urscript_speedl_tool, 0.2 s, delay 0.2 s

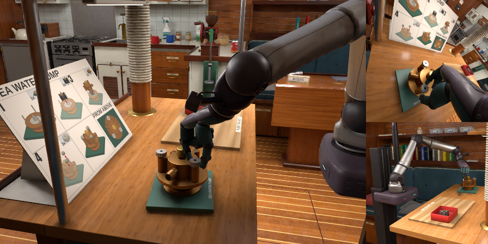R 30 318 604, 1 100 0, -64 1 77, 17, tips 15 24 124, 15 69 125, 6 43 73, -10 41 64, -21 39 58. Base. Camera 432, 0 36 93, 100 -1 0

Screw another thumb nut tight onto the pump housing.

speedl(in_tool([-0.003, 0.000, -0.001, 0.04, 0.00, -1.63]), a=5)
rq_move(208)
set_thumb([0.000, 0.000, 0.000])
set_index([0.000, 0.000, 0.000])
set_middle([0.000, 0.000, 0.000])
set_ring([0.000, 0.000, 0.000])
set_little([0.000, 0.000, 0.000])
set_base([0.000, 0.000, 0.00])
